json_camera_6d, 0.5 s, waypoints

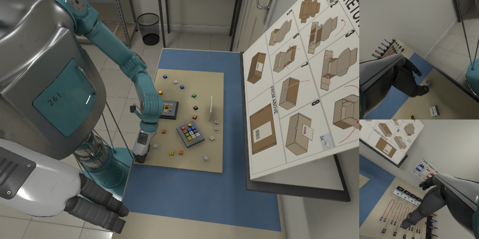R -132 107 281, 3 56 83, 95 25 -20, 96, tips 15 -12 123, 21 106 124, 4 106 125. L -139 142 841, 3 56 83, 33 -79 52, 20, tips 15 -22 124, 16 -71 126, 6 -43 74. Base. Camera 818, -3 -56 -83
{"right": {"position": [-0.132, 0.107, 0.281], "rotation": [0.318, -0.791, 0.523, 0.948, 0.247, -0.203], "gripper": 0.096, "thumb": [0.015, -0.012, 0.123], "index": [0.021, 0.106, 0.124], "middle": [0.004, 0.106, 0.125]}, "left": {"position": [-0.139, 0.142, 0.841], "rotation": [-0.944, -0.256, 0.208, 0.328, -0.787, 0.522], "gripper": 0.020, "thumb": [0.015, -0.022, 0.124], "index": [0.016, -0.071, 0.126], "middle": [0.006, -0.043, 0.074]}, "base": [0.000, 0.000, 0.000]}

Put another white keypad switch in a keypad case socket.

{"right": {"position": [-0.132, 0.107, 0.281], "rotation": [0.318, -0.791, 0.523, 0.948, 0.247, -0.203], "gripper": 0.096, "thumb": [0.015, -0.012, 0.123], "index": [0.021, 0.106, 0.124], "middle": [0.004, 0.106, 0.125]}, "left": {"position": [-0.140, 0.151, 0.860], "rotation": [-0.939, -0.264, 0.219, 0.341, -0.783, 0.520], "gripper": 0.009, "thumb": [0.015, -0.030, 0.124], "index": [0.015, -0.062, 0.126], "middle": [0.006, -0.043, 0.074]}, "base": [0.000, 0.000, 0.000]}
